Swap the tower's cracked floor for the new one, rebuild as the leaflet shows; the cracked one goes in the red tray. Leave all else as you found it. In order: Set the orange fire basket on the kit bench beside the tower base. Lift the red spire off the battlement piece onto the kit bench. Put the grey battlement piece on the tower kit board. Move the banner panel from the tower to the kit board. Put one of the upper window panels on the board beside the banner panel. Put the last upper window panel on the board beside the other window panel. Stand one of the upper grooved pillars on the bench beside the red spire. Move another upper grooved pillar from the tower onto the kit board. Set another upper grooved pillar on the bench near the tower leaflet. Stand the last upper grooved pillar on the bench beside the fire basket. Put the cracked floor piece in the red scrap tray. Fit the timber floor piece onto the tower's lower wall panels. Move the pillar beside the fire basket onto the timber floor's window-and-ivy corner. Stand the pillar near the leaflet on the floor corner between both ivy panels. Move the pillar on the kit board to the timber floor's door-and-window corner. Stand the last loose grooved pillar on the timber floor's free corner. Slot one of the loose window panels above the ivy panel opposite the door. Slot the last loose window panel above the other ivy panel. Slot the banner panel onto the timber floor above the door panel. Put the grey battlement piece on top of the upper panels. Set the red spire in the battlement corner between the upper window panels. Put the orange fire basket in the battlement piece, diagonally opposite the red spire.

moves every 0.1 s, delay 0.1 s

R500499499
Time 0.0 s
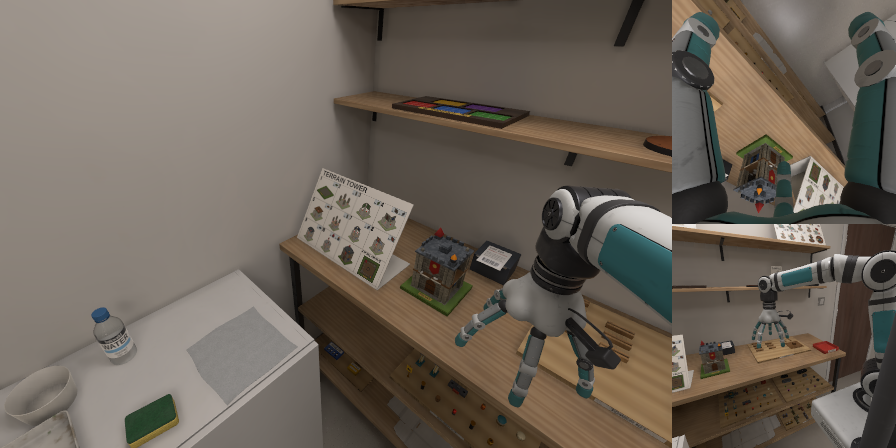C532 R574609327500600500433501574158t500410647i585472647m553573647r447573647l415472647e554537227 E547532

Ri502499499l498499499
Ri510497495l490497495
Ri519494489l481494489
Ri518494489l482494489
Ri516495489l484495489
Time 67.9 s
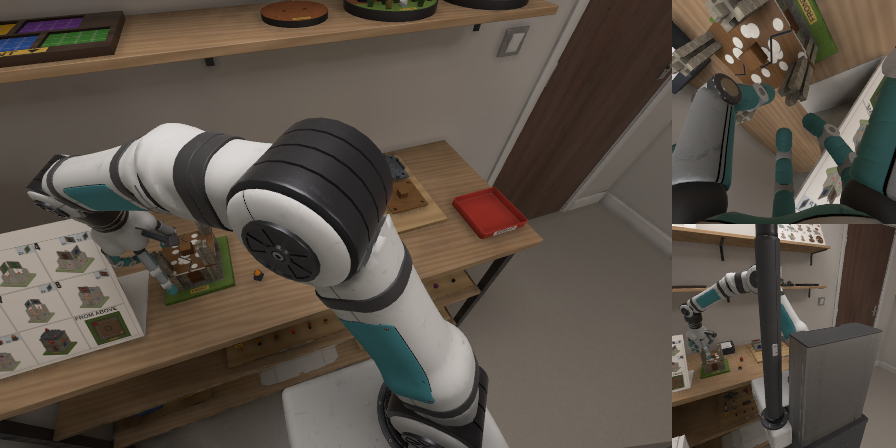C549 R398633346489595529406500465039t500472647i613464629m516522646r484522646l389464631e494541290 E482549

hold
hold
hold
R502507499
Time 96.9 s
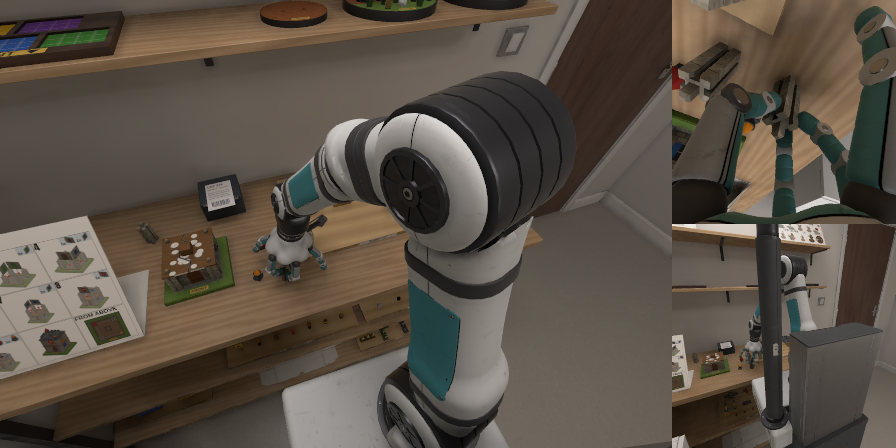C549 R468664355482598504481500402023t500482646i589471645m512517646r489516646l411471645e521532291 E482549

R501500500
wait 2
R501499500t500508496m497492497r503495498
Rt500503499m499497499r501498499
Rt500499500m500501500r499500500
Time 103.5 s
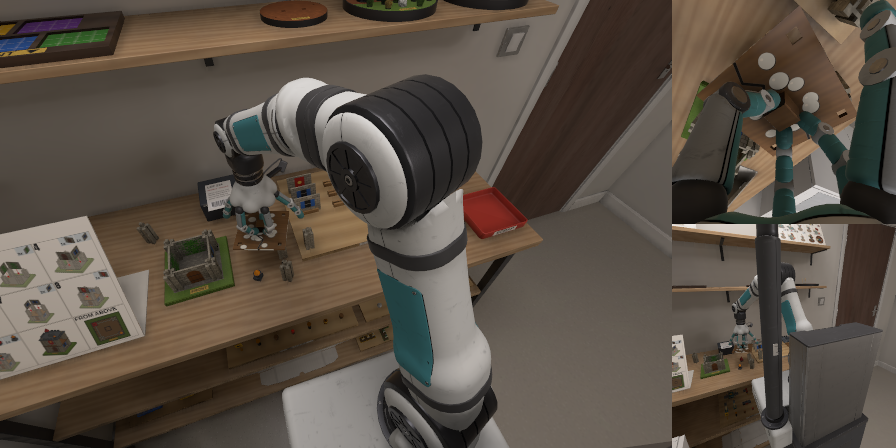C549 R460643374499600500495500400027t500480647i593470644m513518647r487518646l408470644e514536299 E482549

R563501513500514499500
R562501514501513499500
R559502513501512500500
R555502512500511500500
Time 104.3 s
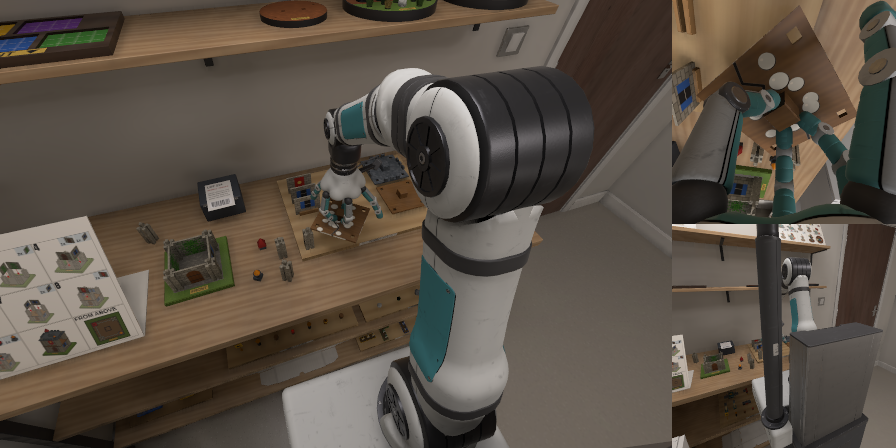C549 R512646386499600500457499410027t500480647i593470644m513518647r487518646l408470644e528533298 E482549

R566505515500514499500
R567506515500514500500
R567506515500514500500
R567506515501515499500i499500500m498494497r501495498
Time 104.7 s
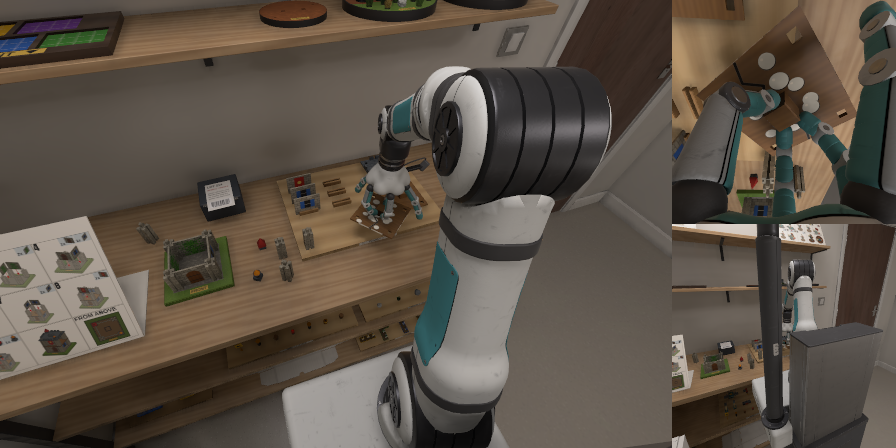C549 R537648391499600499441499419027t500480647i593470644m513518647r487518646l408470644e535535303 E482549

R567507516501515499500
R567507516500515499500
R567508516500515499500
R567508515500515499500
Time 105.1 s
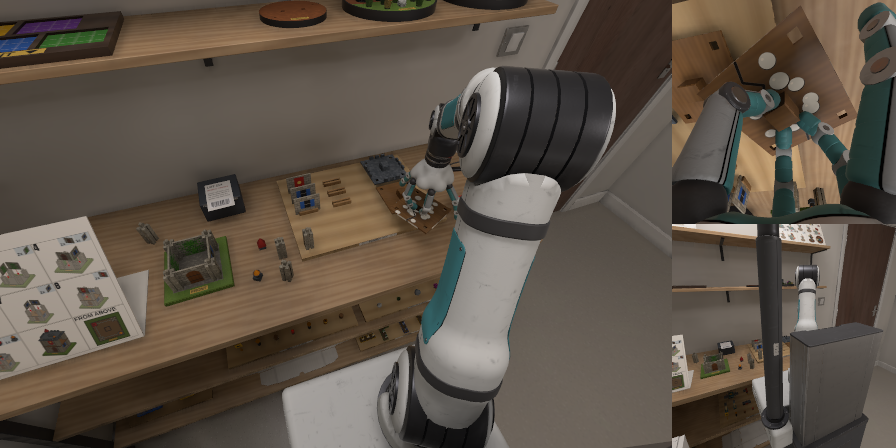C549 R566652398499600500425499434027t500480647i591470644m513517646r487518646l408470644e544540312 E482549

R566508515500515499500
R566508516500515499500
R565509516501515499500
R563510515501514499500
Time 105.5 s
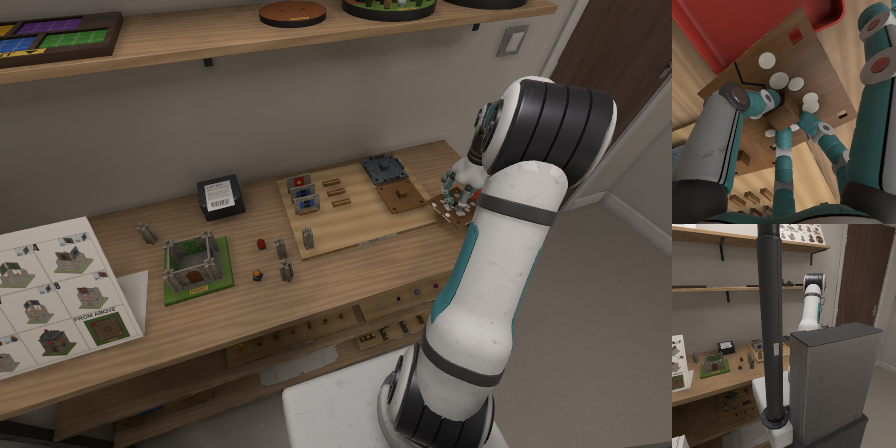C549 R594656405499600500412499453027t500480647i591470644m513517646r487518646l408470644e556549322 E482549

R556510513500512499500
R547510511500509499500
R533510508501506499500
R520509505501504499500
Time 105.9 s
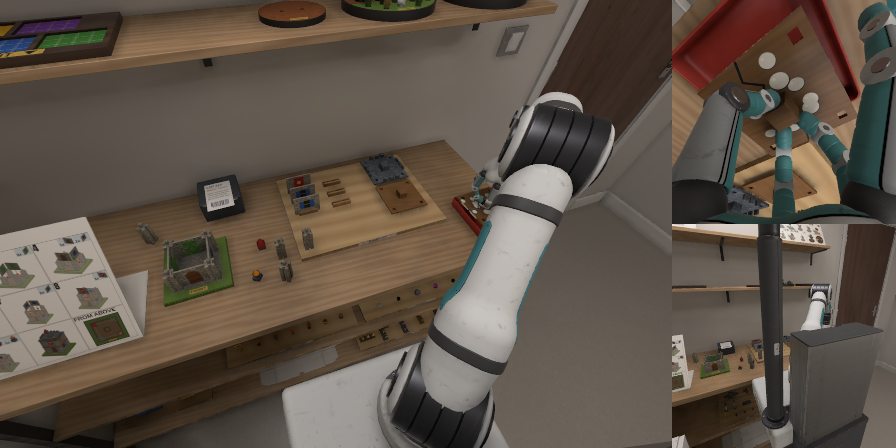C550 R616662410499600500406499467027t500480647i591470644m513517646r487518646l408470644e567559329 E482549

R509505501
hold
hold
hold
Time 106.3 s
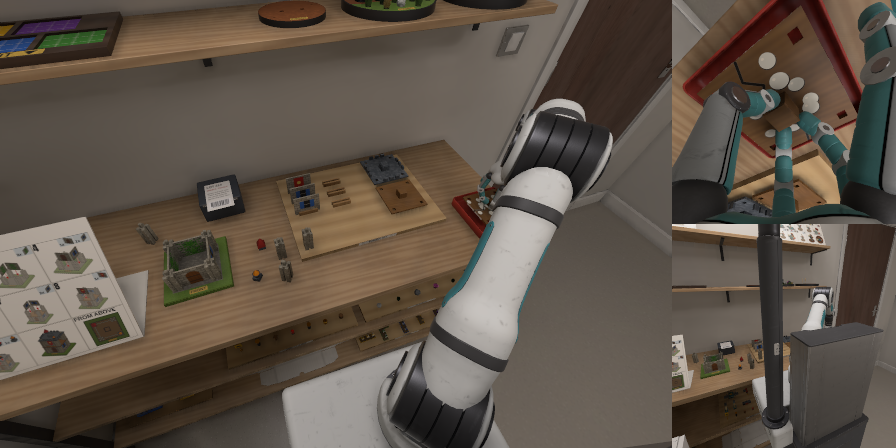C549 R617663410500600500405500468027t500480647i591470644m513517646r487518646l408470644e568561330 E482549

R499498499500501500500
hold
R499502499
R498509499
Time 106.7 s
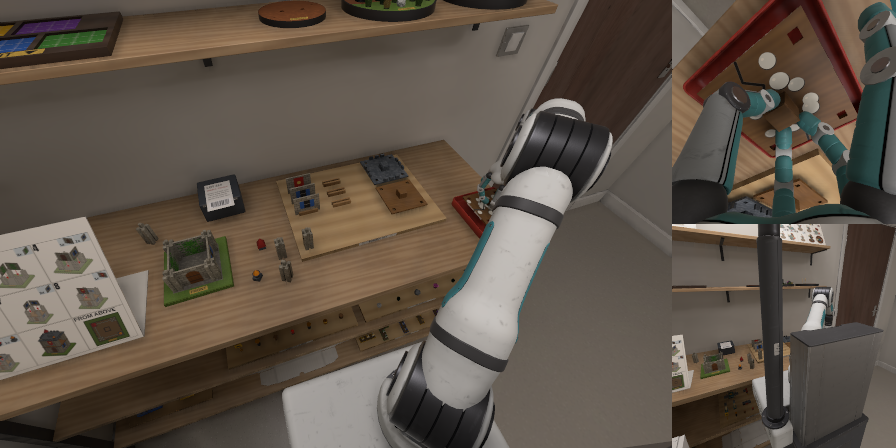C549 R617663410500600500405500469027t500480647i591470644m513517646r487518646l408470644e568561330 E482549

R498514500501499499500
R498514500
R498512499
R499509499
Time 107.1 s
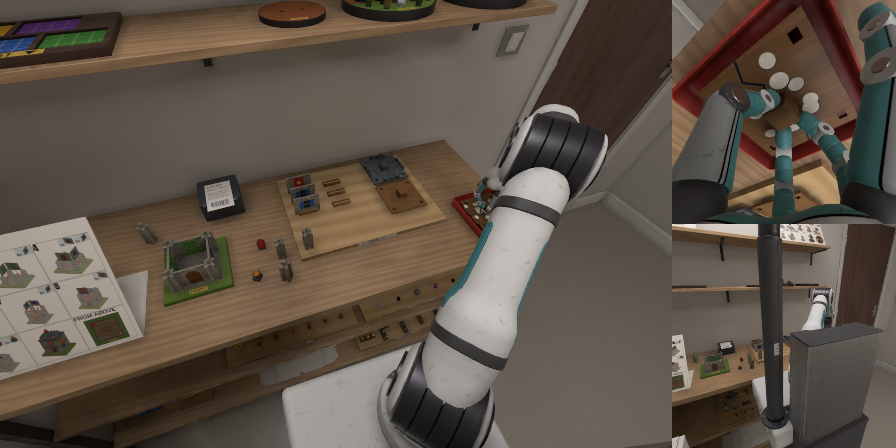C550 R617670410501600500405501468027t500480647i591470644m513517646r487518646l408470644e569563331 E482549

R499505499
R499501499
hold
Rm499494498r502496498
hold
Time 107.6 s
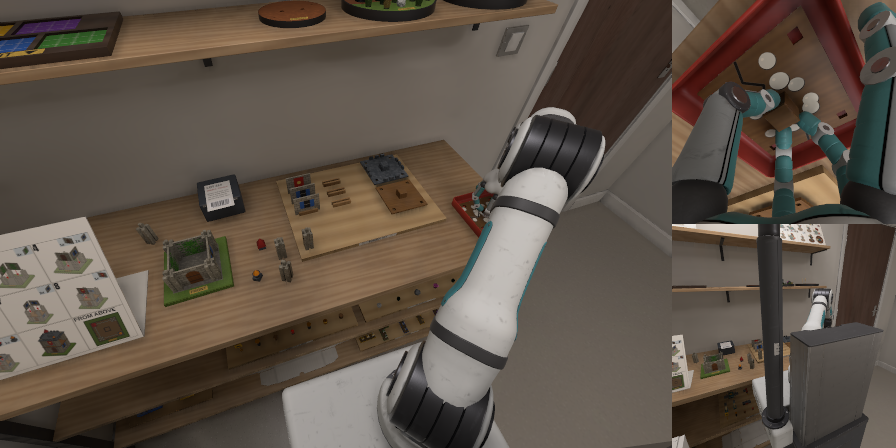C549 R617671410501600500405501468027t500480647i591470644m513517647r487518646l408470644e569563331 E482549

hold
R499499498
hold
R498498498
hold
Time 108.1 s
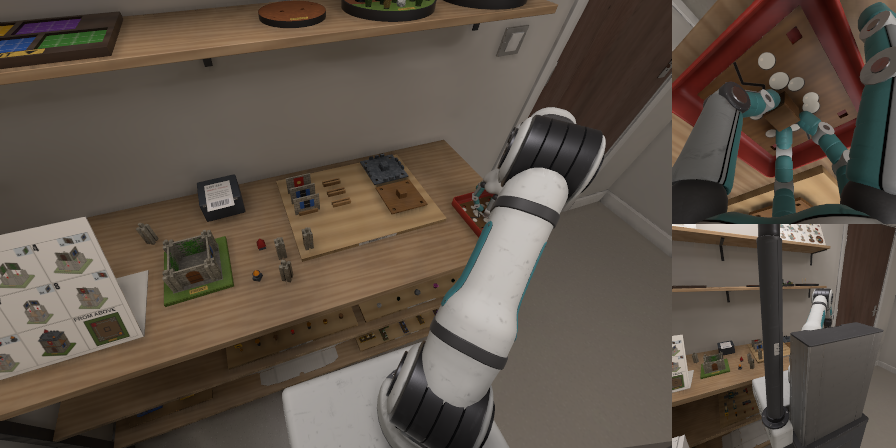C549 R616671410501600500405501468027t500480647i591470644m513517647r487518646l408470644e569563331 E482549

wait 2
Rt500503499m499497499r500498500
R500498499t500499500m500499500r500499500
Rm500501500r500501500
Rm501501500r499501500
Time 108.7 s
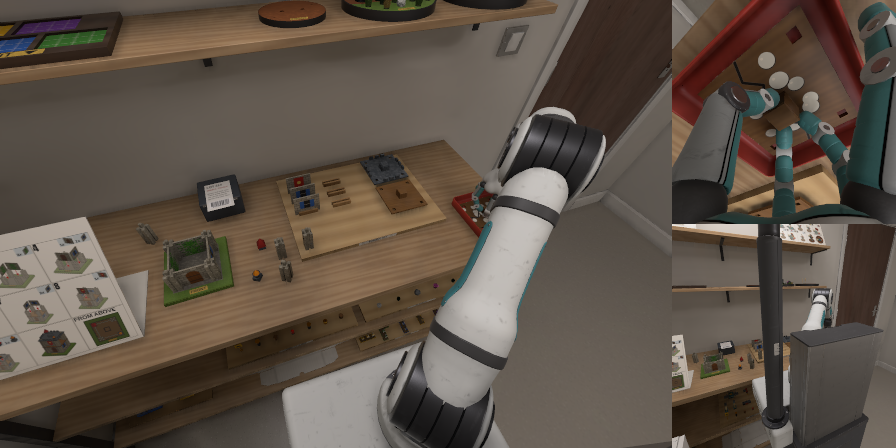C549 R616671410501600500405501468030t500478647i591470644m514519647r486519647l408470644e569563331 E482549

Rt500500499
Rt500499500m501501500r499501500
Rt500495500i501500499m503504500r497504500l499500499
R499497499t500493500i511496494r496505500l489497493
R499491499i516495490r497504500l487496492
R499485499t500497500i515495490r499501500l487496492
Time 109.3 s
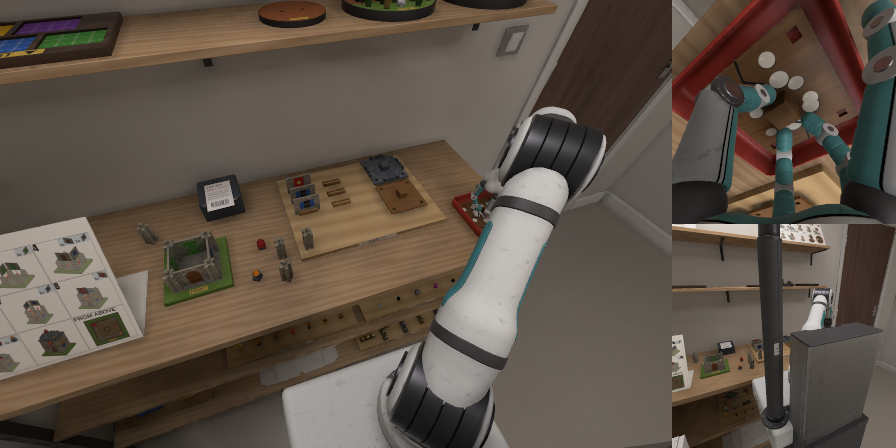C550 R616670410501600500405501468040t500472647i600468639m516522647r483523646l401468640e568563331 E482549

R500484499i511496491l489496491
R499487499i507498494l491497493
R499490499i505498496
R498491499
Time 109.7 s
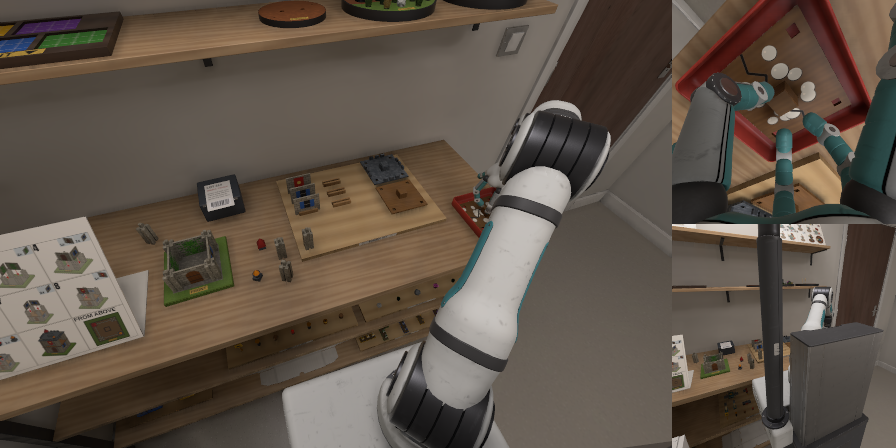C549 R616664410501600500405501468041t500471647i611464630m517523647r483523646l389464631e568561330 E482549

R496493499
R493494500l499500499
R488496502501500500500
R482497503
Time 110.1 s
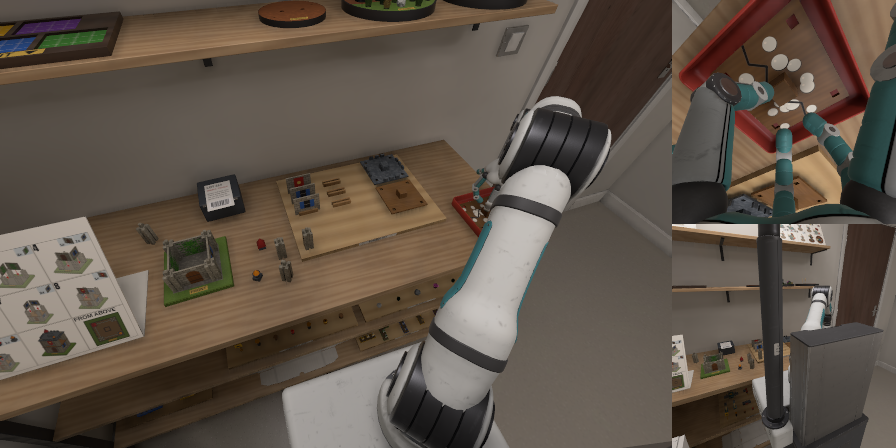C549 R613662411501600501405501468041t500471647i612463629m517523647r483523646l388464630e566559329 E482549

R474497505501500501500
R465495507502500501500
R454494510
R445493511502500501500
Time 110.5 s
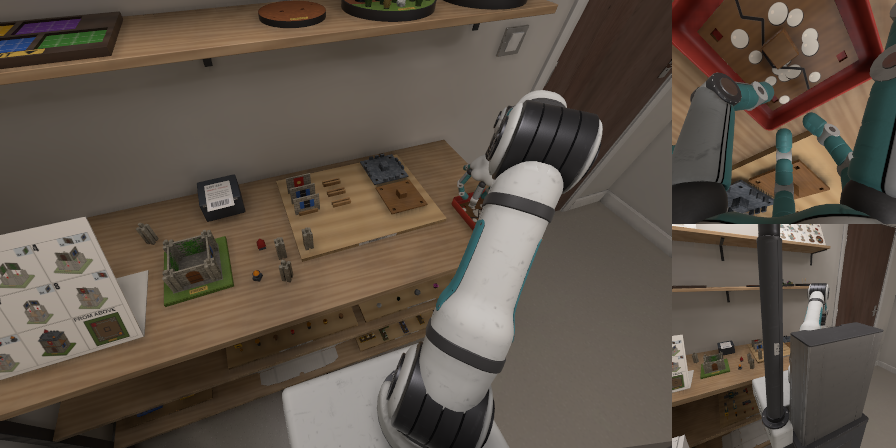C549 R599661415500600503405501468041t500471647i612463630m517523647r483523646l387464629e559556329 E482549

R440494513503500501500
R438494514503500502500
R438496514503500502500
R441498513
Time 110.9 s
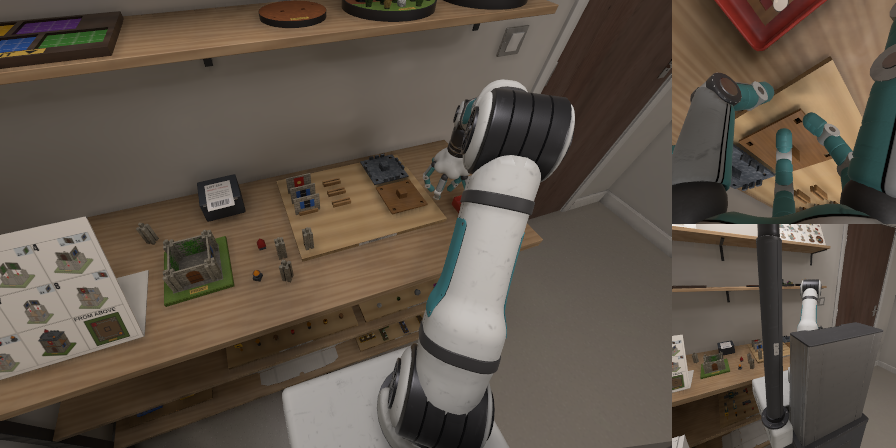C549 R573659421498600507405501468041t500471647i612463630m517523647r483523646l387464629e549552328 E482549

R449500511502500501500
R458502509502500502500
R469505506
R480506503501500501500
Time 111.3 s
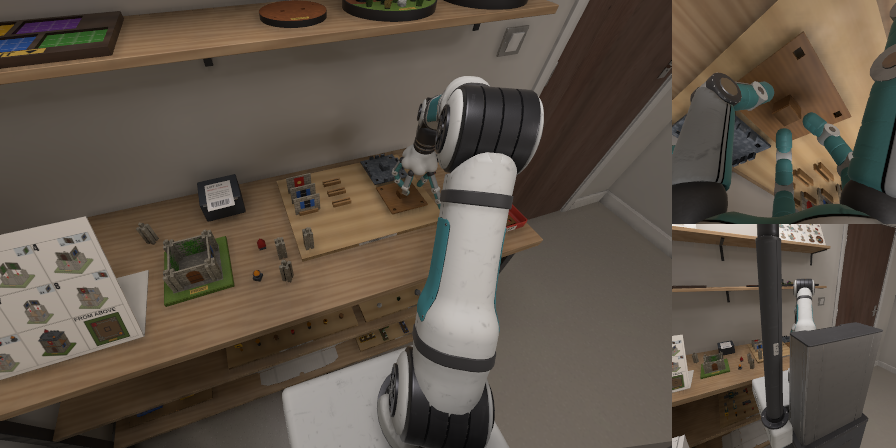C549 R554660426497600509405500468041t500471647i612463630m517523647r483523646l387464629e542552330 E482549

R490504501
hold
hold
hold
hold
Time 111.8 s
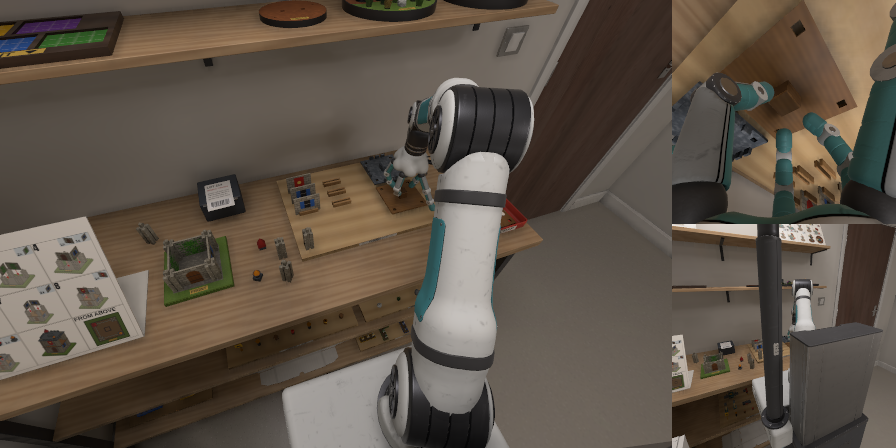C550 R551661426497599510405500468041t500471647i612463630m517523647r483523646l387464629e541552330 E482549

hold
R501499500
hold
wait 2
R500506499
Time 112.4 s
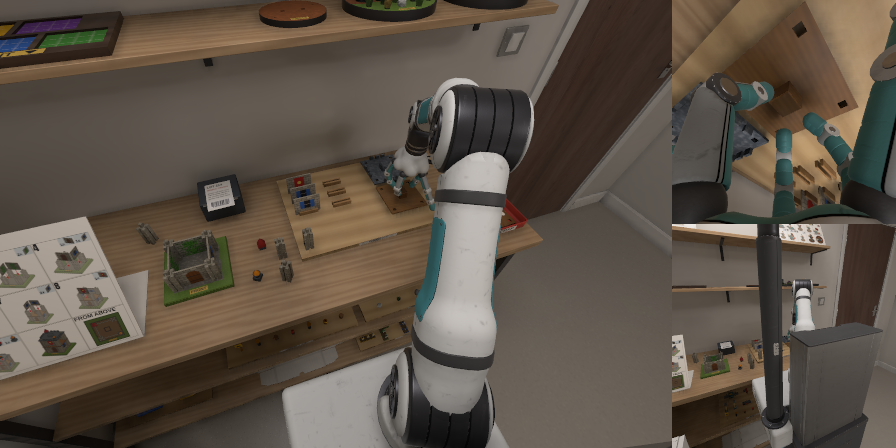C549 R551662426497599510405500468041t500471647i612463630m517523647r483523646l387464629e541552330 E482549

R499513499t500503499m498498499r501499500
R499513499t500506499m496495499r503496500
R500507499t500506500
R500503498t500505500m497496500r503496500
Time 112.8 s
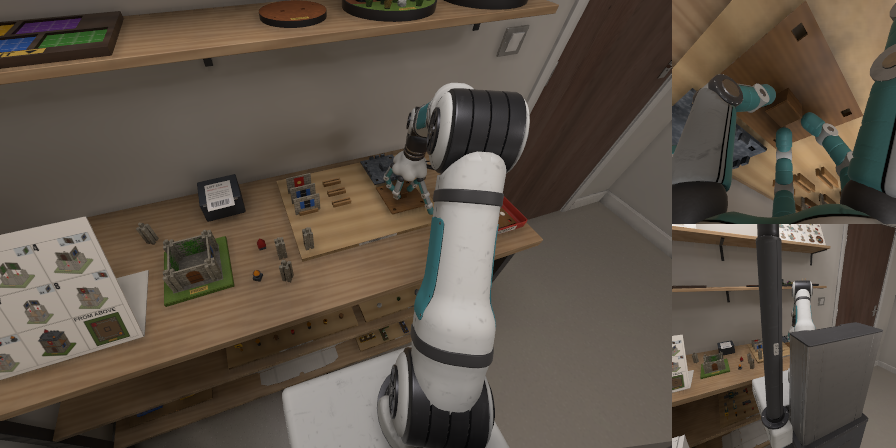C550 R551666426497599510405500468033t500476646i612463630m514519646r485521646l387464629e541554332 E482549

Rt500504500m497497500r503496500
Rt500505500m497497500r503496500
Rt500500499m501500500r503496500
Rt500502499m499498499r501499499
Rt500505497i499501501m498496497r502496497l503501503
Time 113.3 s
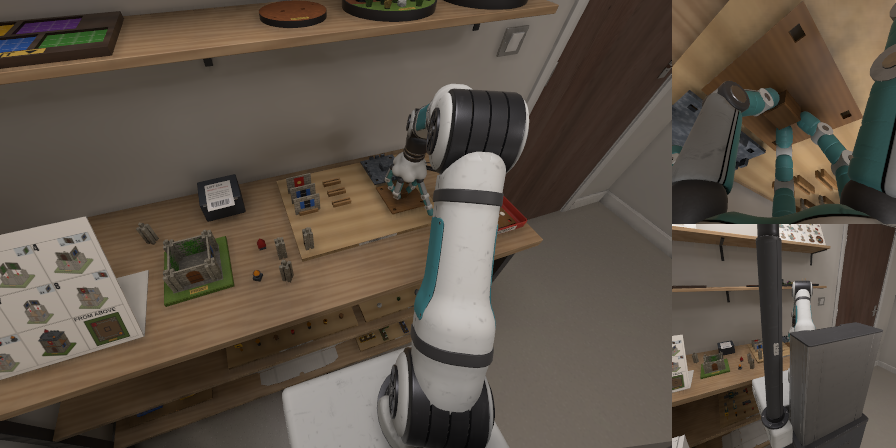C549 R551667426497599510405500468028t500477647i612463630m513518647r488517647l387464629e541554332 E482549

Rt500508497i495502505m496495497l506502505
R500495499t500507497i493502506r502496498
R500492499i494502505m498496498l506502505
R499491499i494502505l506502505
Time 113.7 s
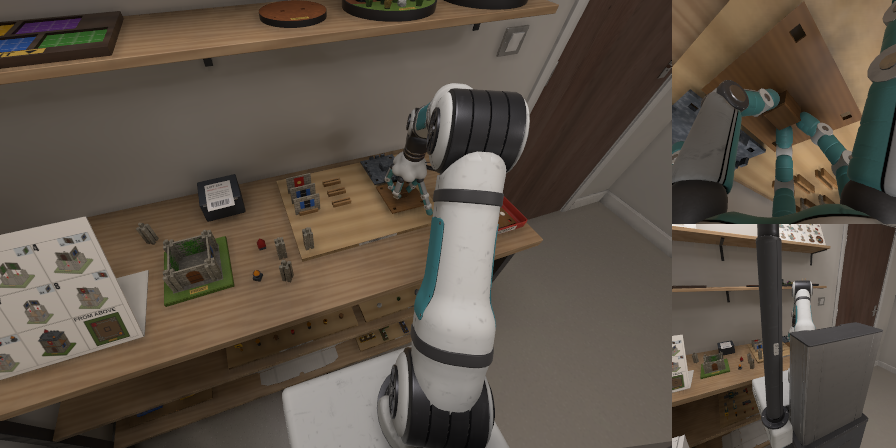C550 R551665426497599510405500468026t500479646i607465635m511517646r488517646l393465634e541553331 E482549

R497491498i494502505l506502505
R494491496i494502505l506502504
R490491494i497501502l506502504
R483490491l505502503
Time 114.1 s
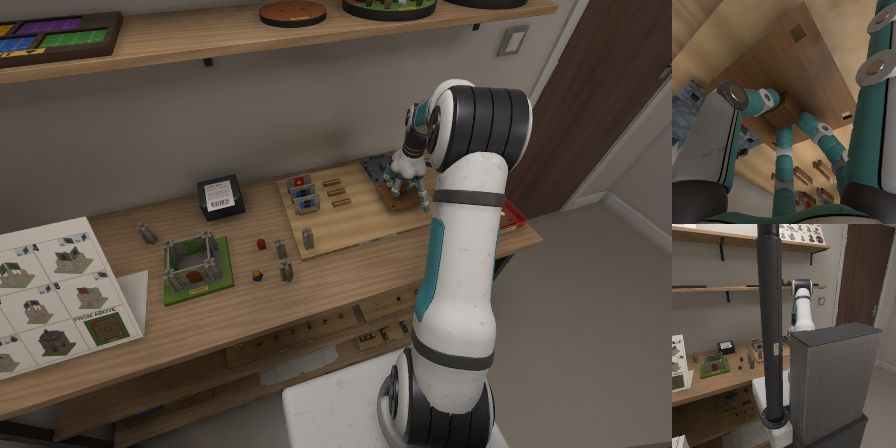C550 R548662425497599510405500468026t500479646i600468640m512517646r488517646l400468640e540551329 E482549

R475488487l506502503
R464484482
R455482478l505501503
R447481475
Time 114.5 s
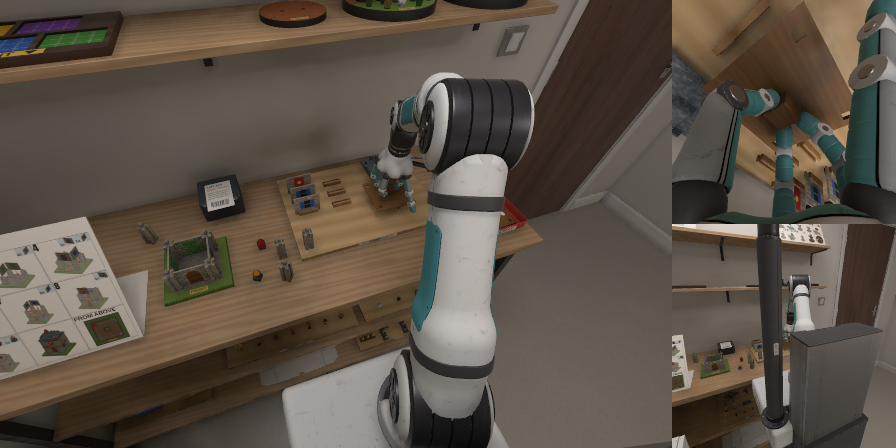C549 R531655417497599510405500468026t500479646i597468642m512517646r488517646l407470643e534545322 E482549

R443481473
R442481472
R443483473499500501500
R444485473
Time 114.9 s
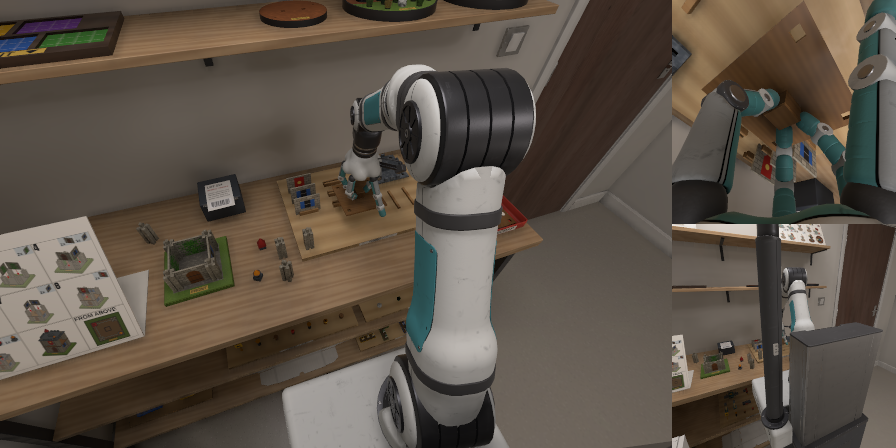C549 R509648407497599510405500468026t500479646i597468642m512517646r488517646l408470644e527539311 E482549

R445486474
R447488475m499495499r502495498
R449490476
R447491475
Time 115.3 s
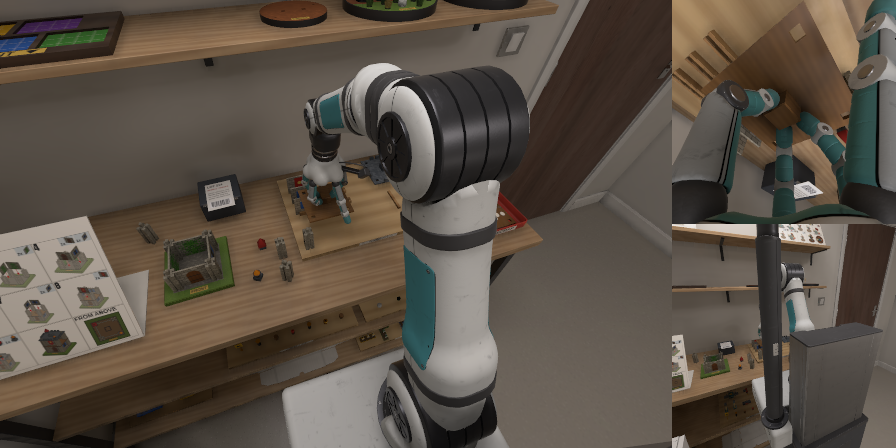C549 R482643395497599510405500468026t500479646i597468642m512517647r488517646l408470644e521537305 E482549

R443493473
R440494472
R440495472
R440497471500499501500
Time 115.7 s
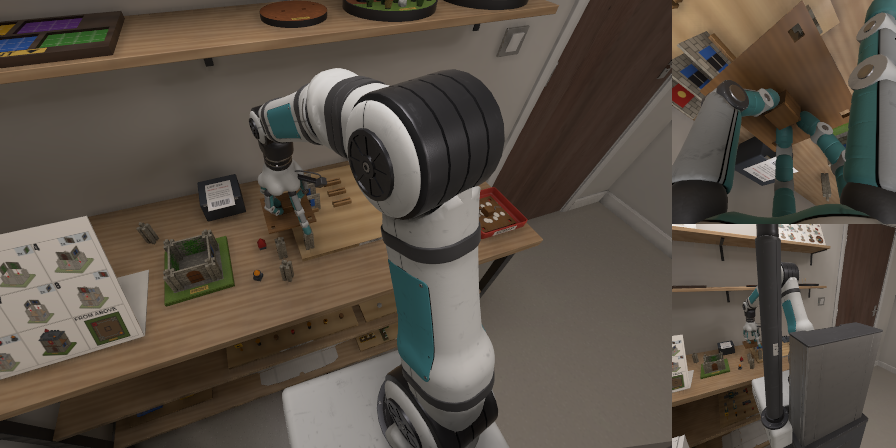C549 R460641385497599510405500468026t500479646i597468642m512517647r488517646l408470644e514537302 E482549

R439499471
R439499472
R439501472
R440503473
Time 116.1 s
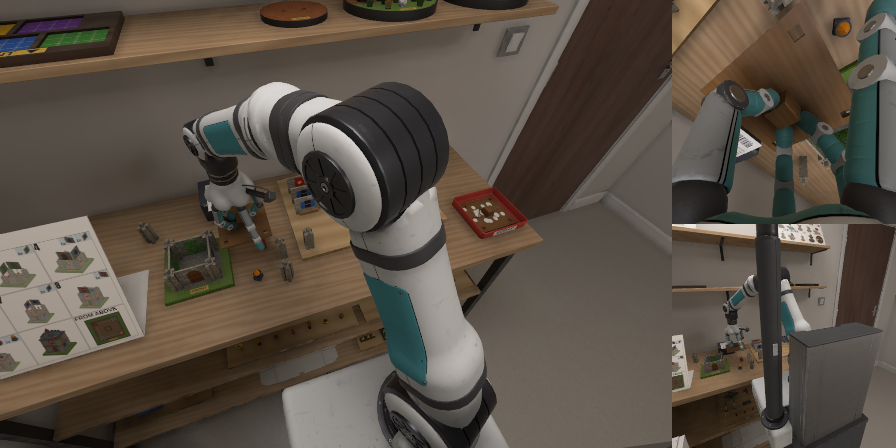C549 R433642373497599510405500468026t500479646i597468642m512517647r488517646l408470644e503540301 E482549

R443504474
R451506477
R460508482500499501500
R472509488
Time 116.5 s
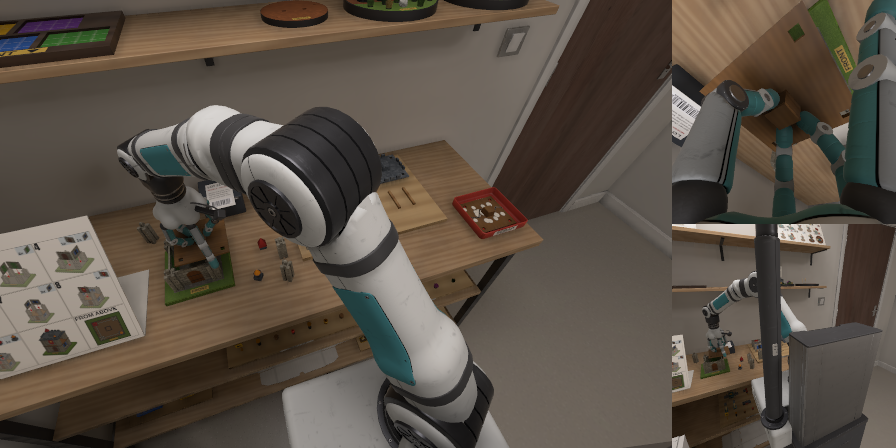C549 R411645364497599510406500467026t500479646i597468642m512517647r488517646l408470644e491546302 E482549

R482507492
R492503496
hold
hold
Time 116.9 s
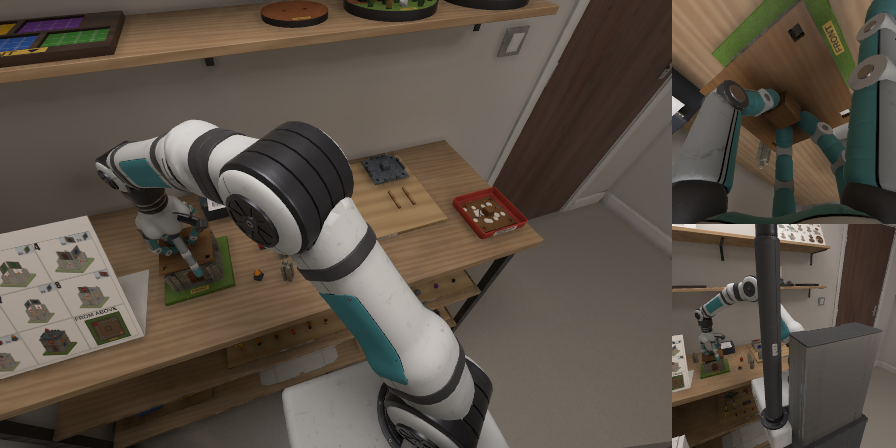C549 R405647362496599510406500467026t500479646i597468642m512517647r488517646l408470644e488549303 E482549

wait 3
R502499499
hold
R502498500
Rm498494497r501496498
hold
hold
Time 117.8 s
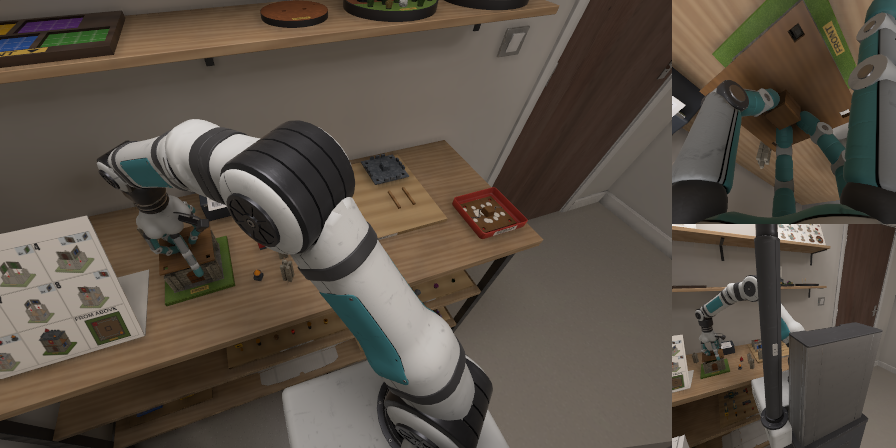C549 R406647362496599510406500467026t500479646i597468642m512517647r488517646l408470644e488549303 E482549

R501500499499500500500
R501501500498501500500
R502503500498501500500
R502504500
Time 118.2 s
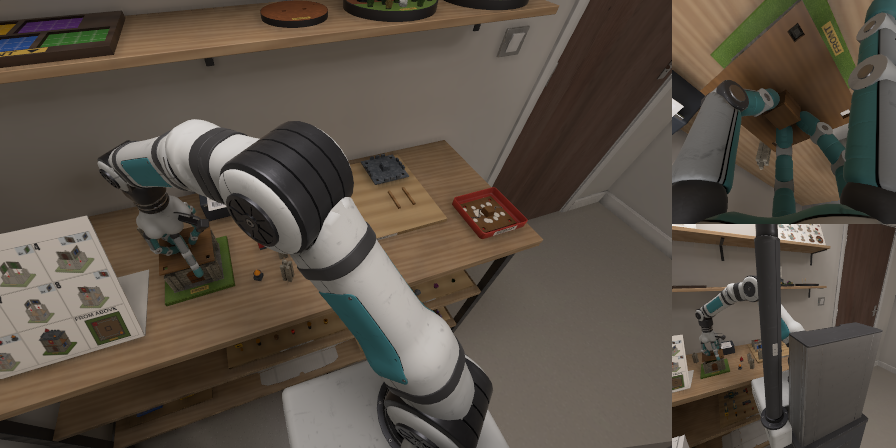C549 R405648362496600508405499468026t500479646i597468642m512517646r488517646l408470644e488549303 E482549

R502504499
R501504499
R501505499
R502505500
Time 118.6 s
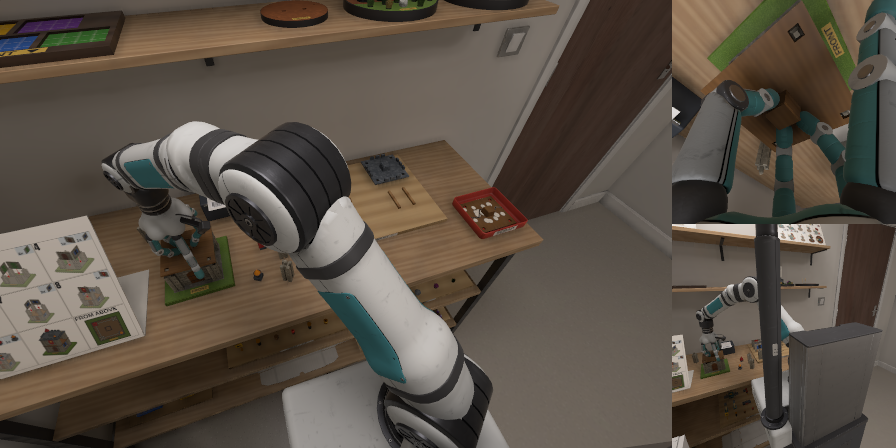C549 R406650362496600508405499468026t500479647i597468642m512516646r488517646l408470644e487550304 E482549

R502504500
R501503499
R501502499
hold
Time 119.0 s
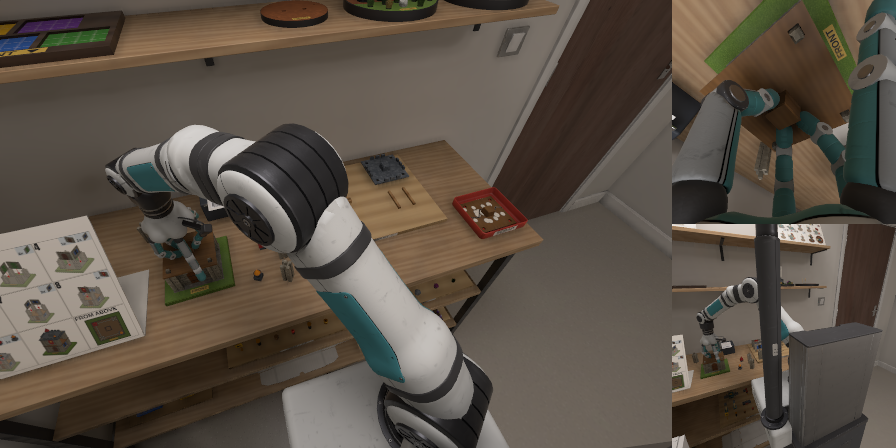C549 R406652362496600508405499468026t500479646i597468642m512517646r488517646l408470644e486550304 E482549

hold
Rt500504498i502499498m499496498r500497499
R502499500t500501500i501500500m500499500r500499500
Rt500499500m500501500r500501500
Ri501500499
Rt500499500m501500500r499501500
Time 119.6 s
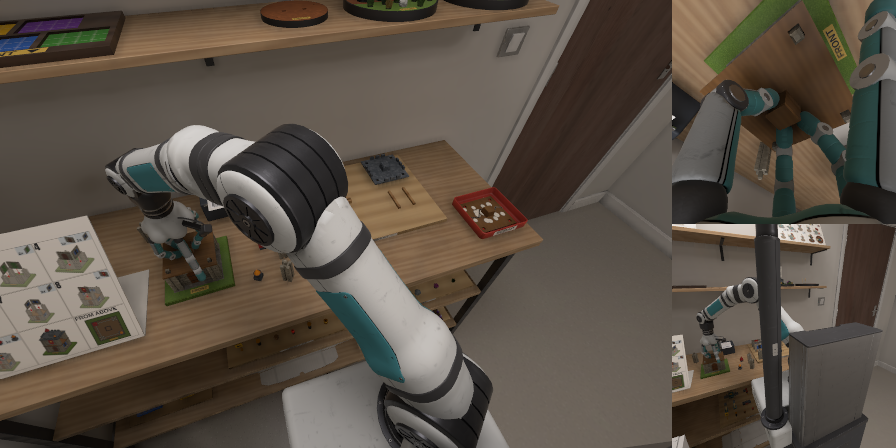C549 R406652362496600508405499468028t500478647i597469642m512518647r488518646l408470644e487550304 E482549

R501499499t500499500i499500501m501500500
R501499499t500496500m503503500r497503500l499500499
R501498499t500494500i506498496m505506500r496504500l491497495
R501493499i509497493l487496492
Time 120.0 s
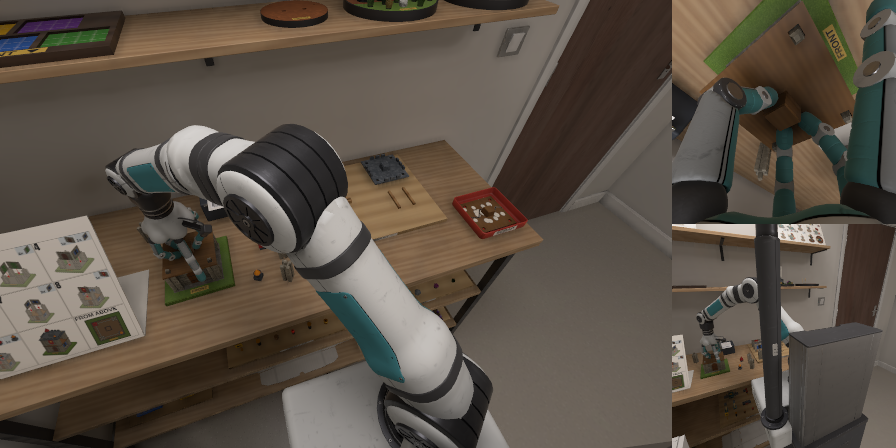C549 R406652362496600508405499468037t500473647i599468641m515522647r485521646l403468642e487550304 E482549

R501488499i511497492m503503500l485495489
R501487499l488496491
R502489500i508497493l492497493
R503491500499499500500l494498495
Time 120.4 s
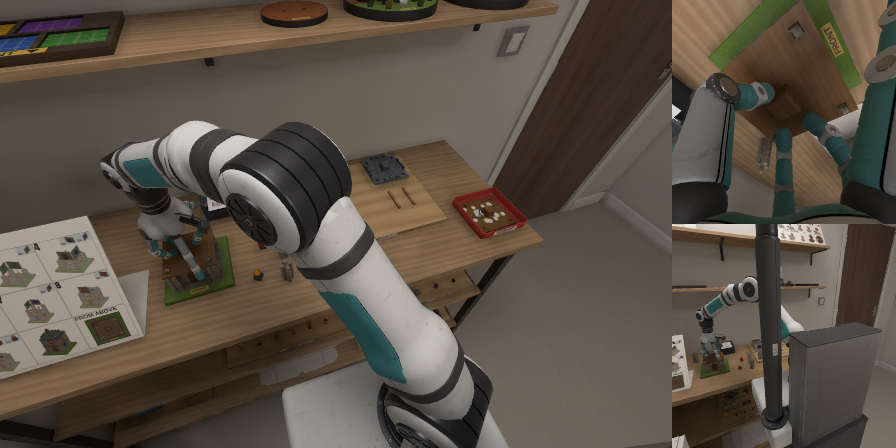C549 R406648362496600508405499468041t500471647i609465633m517523647r484523646l391464632e488549303 E482549

R506492499499498500500
R510494498500496500500i503499497
R515495498500494500500t500501500m499499500r500499500
R522495497500491499500t500504499i502500498m498498499r501498499
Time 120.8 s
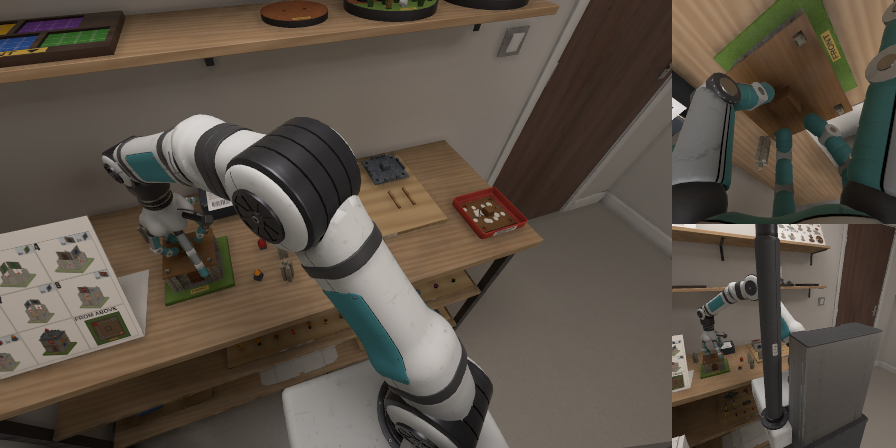C549 R409646361496600507407499462041t500472647i610464632m517523647r484523646l387463629e491547303 E482549

R530496496500487499500t500501500i503499498m499499500r500499500
R541498495499481498500i504499497
R551500495499477498500i503499497
R559504494499473497500
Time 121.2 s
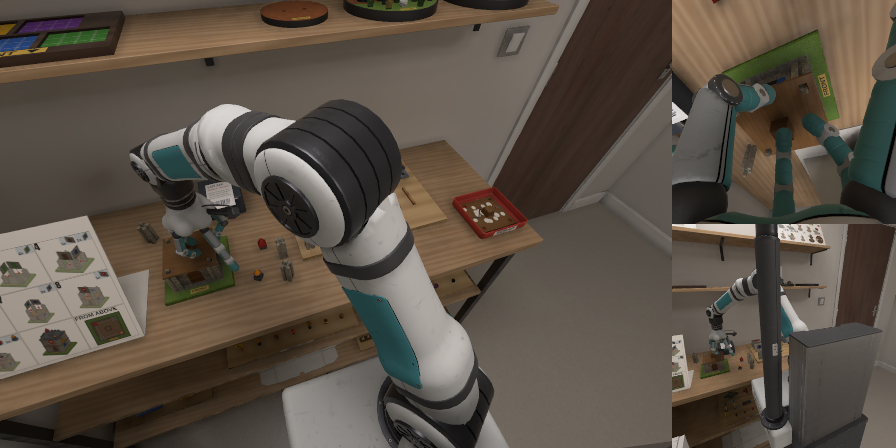C549 R429645359497600505424501435039t500473647i613463629m516522647r484522646l387463629e501540299 E482549

R564507492499470497500
R564510492499469497500
R560511493498471498500
R552510494498475498500
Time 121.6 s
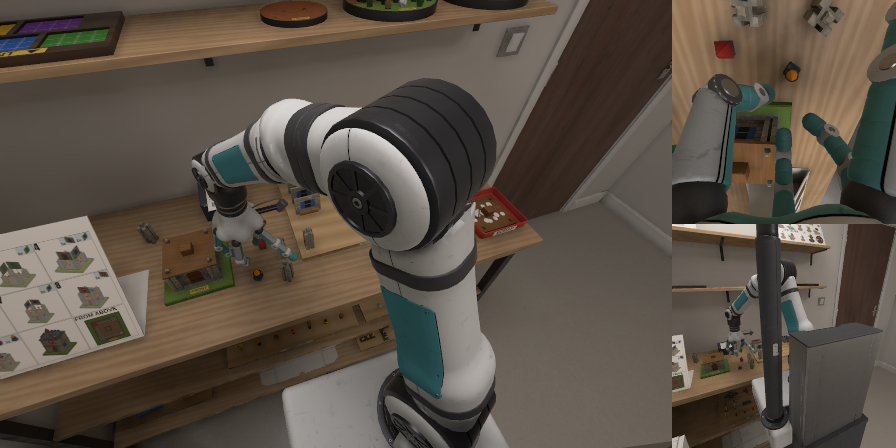C549 R452649357498600502454501411039t500473647i611464631m516522647r484522646l387463629e514534293 E482549

R543508495499479498500
R532507496500485499500
R522507497499491499500
R511505498499496499500
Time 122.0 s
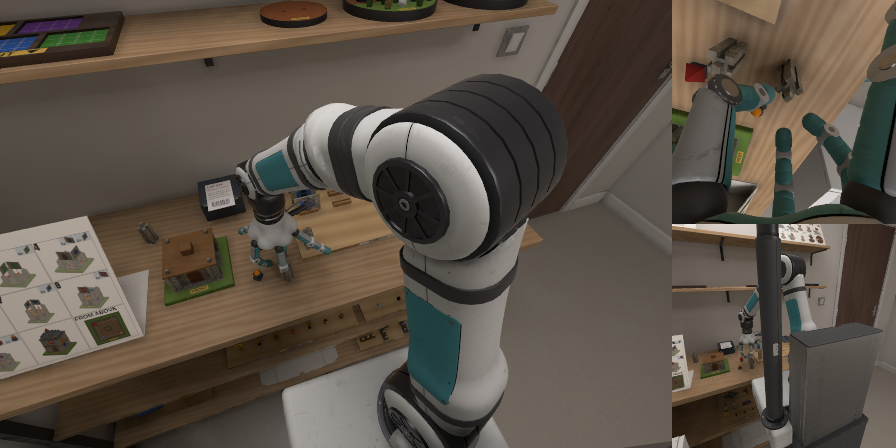C549 R467653355500600500477500403039t500473647i611464631m516522647r484522646l387463629e519532290 E482549

hold
R501499500
hold
R501500500
R501508500501500500500
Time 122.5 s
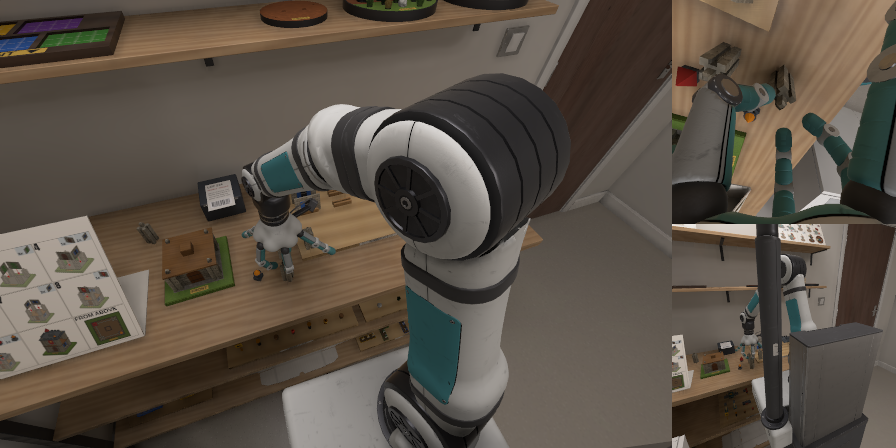C549 R467654355500600500477500403039t500473647i611464631m516522647r484522646l387463629e519532290 E482549

R501516500
R501519500
R501518500t500502500m499499500r501499500
R501512500t500505500m497496500r503497500
